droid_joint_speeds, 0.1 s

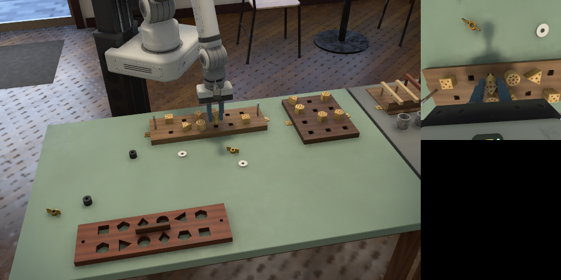R joints 37 36 126 0 19 19, 393 -254 842, 0 0 -100, -83 -56 0, 27. Torso joints 531. Base. Camera 863 -1296 1642, -34 71 -62, 92 40 -4

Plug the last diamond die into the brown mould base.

[0.00, 0.00, 0.00, 0.00, 0.00, 0.00, 0.85, 0.000, 0.000, 0.000, 0.00]
